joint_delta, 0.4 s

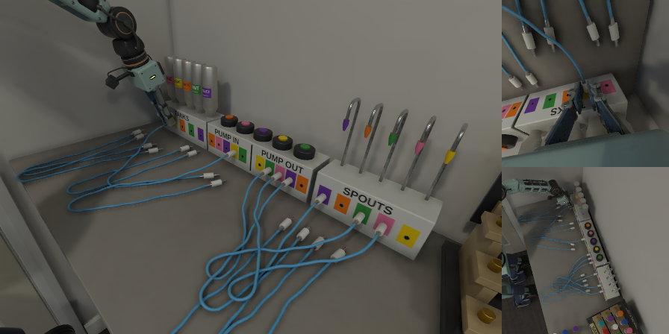R joints -57 46 -42 88 31 38 8, 614 275 928, 36 1 -93, -1 100 0, 14. Torso joints 335. Base. Camera 220 -419 1227, 65 56 -52, 68 -74 6

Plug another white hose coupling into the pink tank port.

R491488494507494504504513 B500500500
